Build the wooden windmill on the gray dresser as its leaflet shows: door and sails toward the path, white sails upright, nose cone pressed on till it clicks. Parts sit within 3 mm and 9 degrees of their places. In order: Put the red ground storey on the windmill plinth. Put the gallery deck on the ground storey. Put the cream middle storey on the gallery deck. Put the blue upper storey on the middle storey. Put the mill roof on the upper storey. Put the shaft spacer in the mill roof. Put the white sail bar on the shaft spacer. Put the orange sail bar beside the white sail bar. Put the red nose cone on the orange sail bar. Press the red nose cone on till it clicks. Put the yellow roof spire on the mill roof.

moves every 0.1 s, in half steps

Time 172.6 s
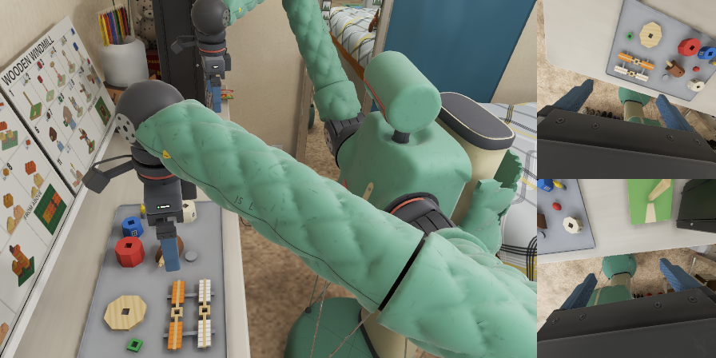C537 R470621491500600500477500597110e524566605 L468616359500600500477500597110e573582292

R501498501 L501498501
B497498495
B488492483
L506494505 B476484467
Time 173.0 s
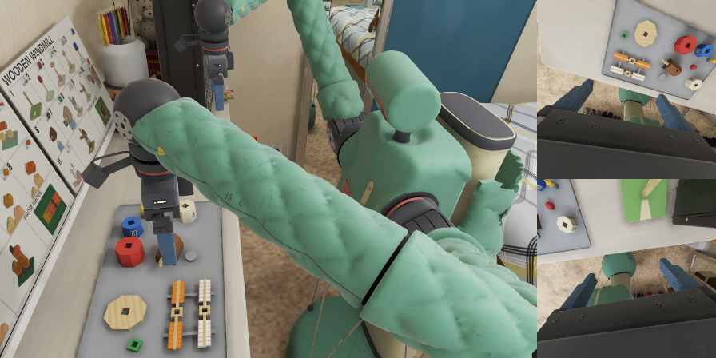C537 R473622497500600501481499598110e529566609 L466617365501600501480499598110e571583295

B465477453
B457473441
B452470434
B451469434
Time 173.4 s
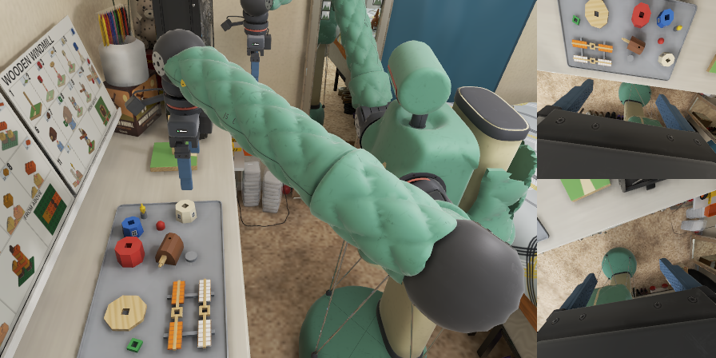C537 R500621538500600500499500600110e571567635 L469615410500600500499500600110e559582318

B453470436
B460474443
B469480456
B479486471
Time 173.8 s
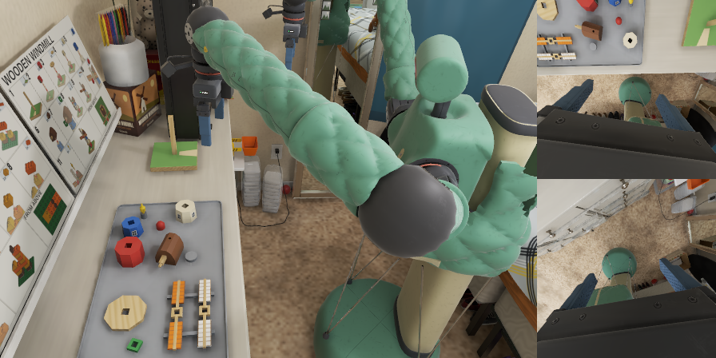C537 R525621566500600500514500599110e613566651 L475615444500600500514500599110e549583342

hold
L498500496
hold
hold
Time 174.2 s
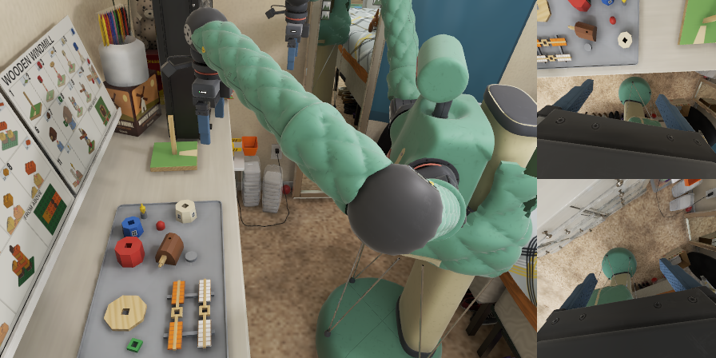C537 R526622567501600500515500599110e619566653 L474617446501600500515500599110e548583345

hold
hold
hold
hold
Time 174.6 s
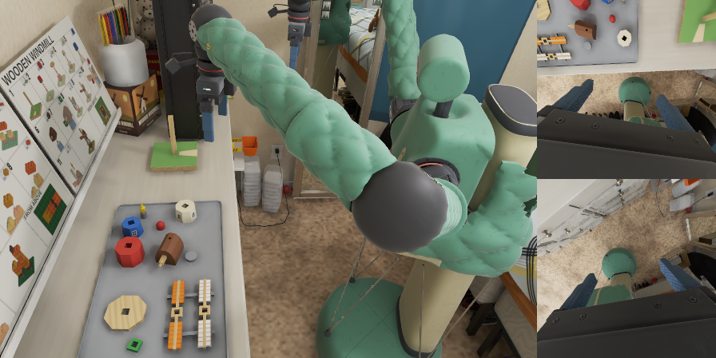C537 R527621568500600500515500599110e620566653 L476615446500600500515500599110e548582345

hold
R501498499 L497506494500500503462
L493512487500498508500
L484526476500498517500
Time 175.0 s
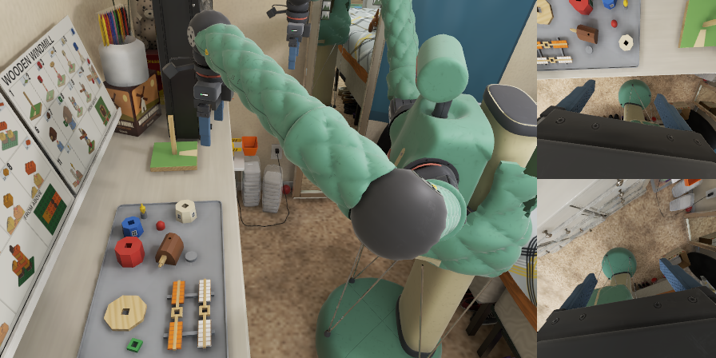C537 R527621567500600500515500599110e620566653 L474618444496600500514500599093e549584344

L475540465502496524500
L462556453502496530500e497570451
L453564445504494534500e500582445
L450568442502494535500e514574447
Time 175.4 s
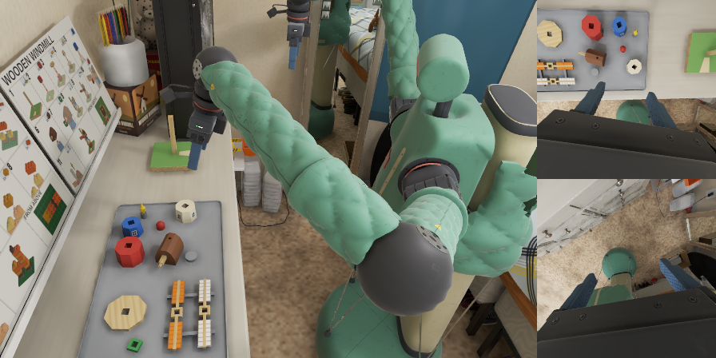C537 R527621567500600500515500599110e620566653 L464631434473596502510501599072e550597333

L453566445501494537500e521568451
L455566446503494538500e523572453
L455564443503494538500e524574454
L453564442503494538500e524576457
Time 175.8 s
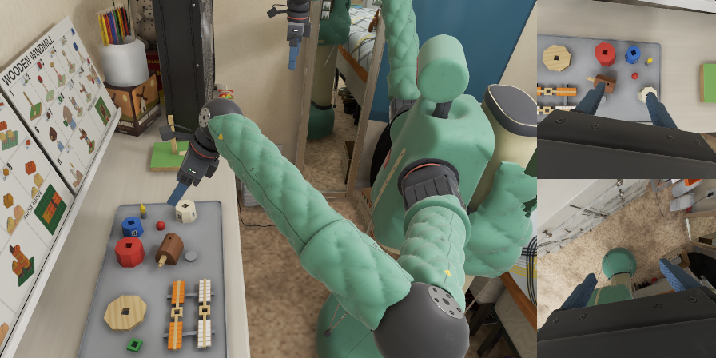C537 R527621567500600500515500599110e620566653 L453646421448585501505501600072e557613321

L453564445503494538500e524574463
L453564448503494538500e524574465
L455562449502496535500
L458554457501496531500e509568481
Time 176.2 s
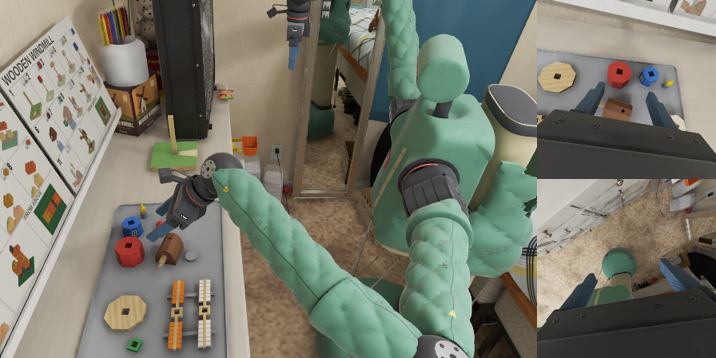C537 R527621567500600500515500599110e620566653 L442661409427568501501500600072e563630313

L462546470501496523500e500556489
L470530482500498514500e491536497
L480516492e486518503
L492506500
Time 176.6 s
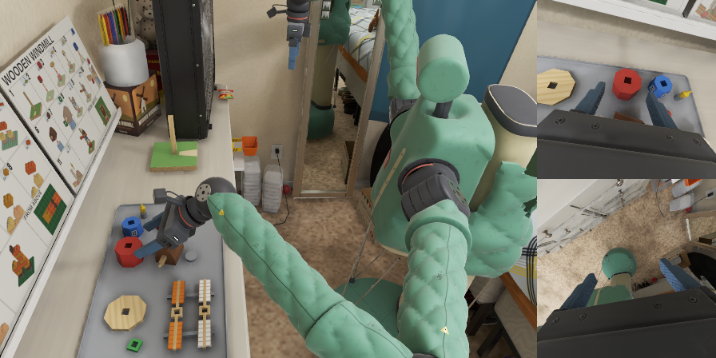C537 R527621567500600500515500599110e620566653 L436668405421562500499500600072e563639311

hold
hold
hold
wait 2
R503498503 L503494503
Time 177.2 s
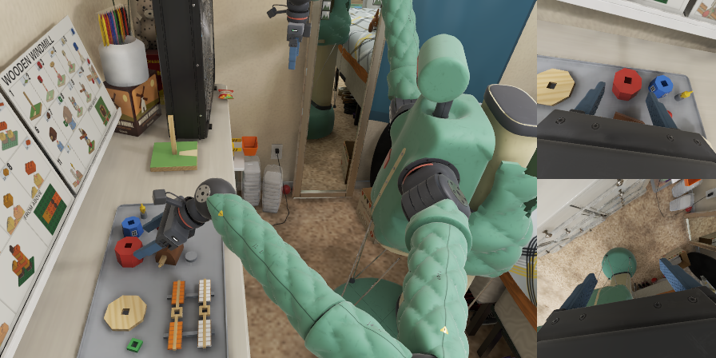C537 R527621567500600500515500599110e619566653 L436668405421562500499500600072e563640311

L504492507
hold
hold
hold
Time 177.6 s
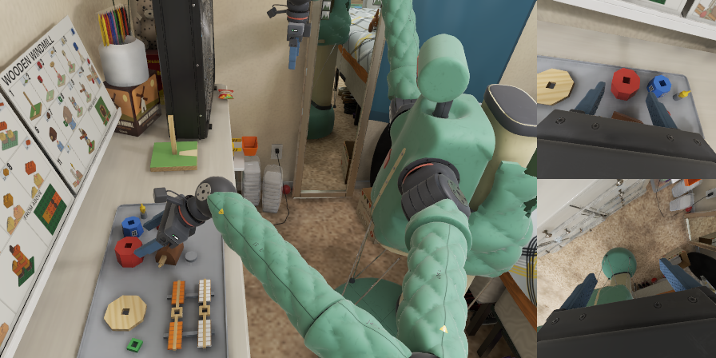C537 R527621567500600500515500599110e620566653 L436667406421562500499500600072e563639311

L494502500
L484510499
L473520499500498500500
L465526500
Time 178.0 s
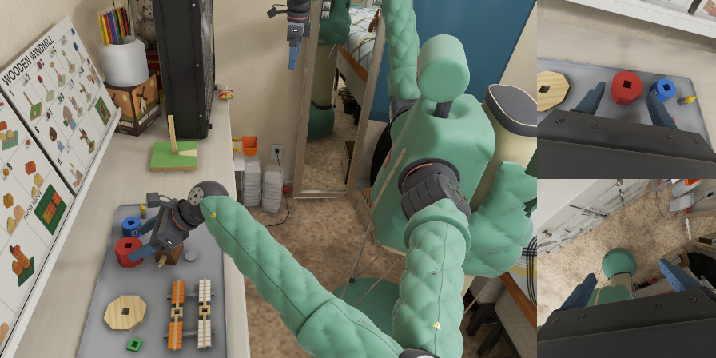C537 R527621567500600500515500599110e620566653 L431671406421562499499500600072e560639313

L463526501
L467524500
L477516501
L489508500e482492510
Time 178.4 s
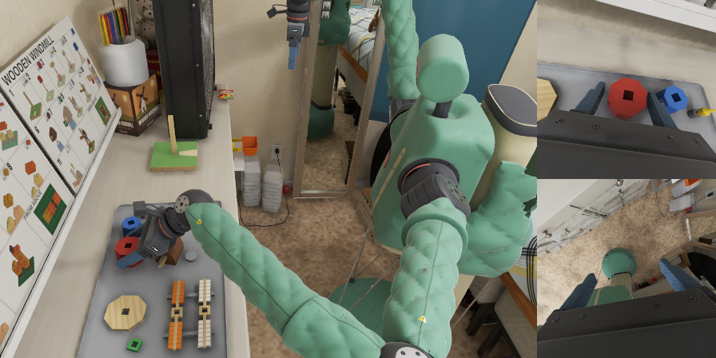C537 R527621567500600500515500599110e620566653 L425676405421562499498500600072e556638315

L496500502e489486509
Le492492506
L503496503
L503496503500500500476
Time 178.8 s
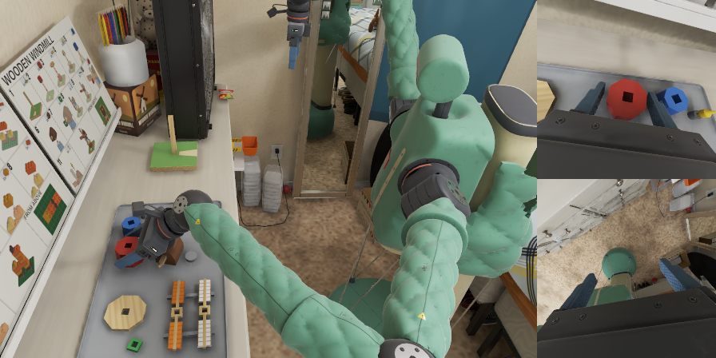C537 R527621567500600500515500599110e620567653 L424677405421562499499500600072e555637315

hold
hold
hold
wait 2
L501486501
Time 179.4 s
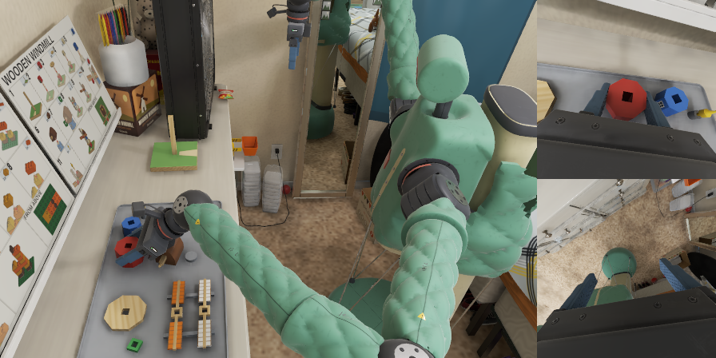C537 R527621567500600500515500599110e620567653 L424677405421562499499500600056e555637315

L503470503
L503448511499504501500
L503434523499508501500
L504438554500520500500e478472518
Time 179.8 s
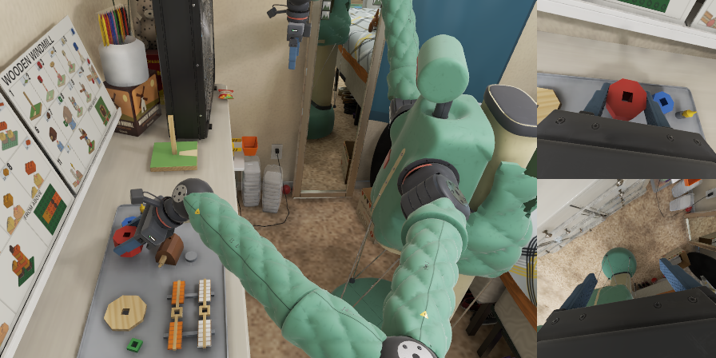C537 R527621567500600500515500599110e620567653 L424668408421561501502500600056e555635316

L505448585500532500500e470466524
L506456602500536500500e464466526
L507464603500538500500e463470528
L509464602500540500500e463468531
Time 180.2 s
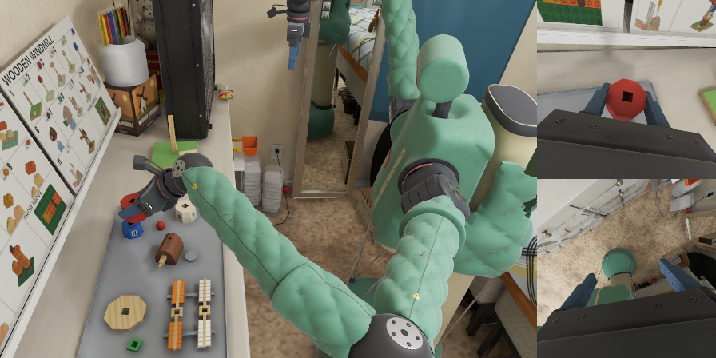C537 R527621567500600500515500599110e620567653 L425658428424562521527501596056e549628321

L508464599501538501500e461468532
L511462602501538501500e457468537
L510462603500540500500e454468540
L510466600500538500500e452474542
